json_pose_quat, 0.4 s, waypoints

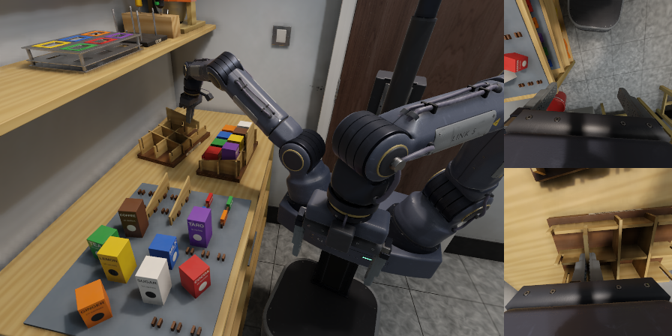R -141 -777 111, 2 -18 -98, 100 9 0, 5. L 444 -33 267, 0 0 -100, 0 100 0, 110. Base. Camera 777 -37 655, -75 -34 -57, -44 89 5
{"right": {"position": [-0.141, -0.777, 0.111], "rotation": [0.068, 0.672, 0.735, -0.061], "gripper": 0.005}, "left": {"position": [0.444, -0.033, 0.267], "rotation": [0.001, 0.000, -1.000, -0.001], "gripper": 0.110}, "base": [0.000, 0.000, 0.000]}

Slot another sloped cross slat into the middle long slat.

{"right": {"position": [-0.142, -0.777, 0.100], "gripper": 0.000}}
